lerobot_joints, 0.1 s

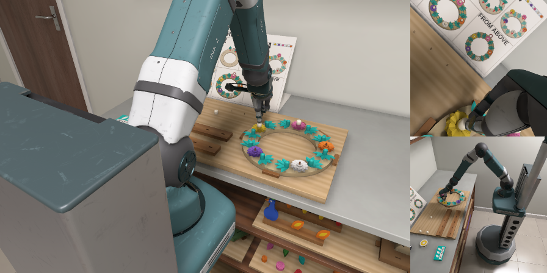R joints -5 37 110 -4 0, 628 63 85, 0 0 -100, 100 9 0, 0, tips 15 41 125, 17 53 126, 6 44 74. Torso joints 642. Base. Camera -195 -259 595, 69 46 -56, 54 -84 -3
{"j1.pos": -4.8, "j2.pos": 37.4, "j3.pos": 110.1, "j4.pos": -4.5, "j5.pos": -0.4, "grip.pos": 0, "thumb_x.pos": 15.3, "thumb_y.pos": 41.2, "thumb_z.pos": 124.8, "index_x.pos": 16.6, "index_y.pos": 52.7, "index_z.pos": 125.8, "middle_x.pos": 6.2, "middle_y.pos": 43.5, "middle_z.pos": 74.2, "t1.pos": 641.8, "forward.pos": 0.0, "left.pos": 0.0, "turn_left.pos": 0.0}

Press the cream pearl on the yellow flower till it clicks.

{"j1.pos": -4.8, "j2.pos": 37.6, "j3.pos": 110.0, "j4.pos": -4.6, "j5.pos": -0.4, "grip.pos": 0, "thumb_x.pos": 17.3, "thumb_y.pos": 65.2, "thumb_z.pos": 113.8, "index_x.pos": 20.6, "index_y.pos": 30.7, "index_z.pos": 114.8, "middle_x.pos": 6.2, "middle_y.pos": 43.5, "middle_z.pos": 71.3, "t1.pos": 641.7, "forward.pos": 0.0, "left.pos": 0.0, "turn_left.pos": 0.0}
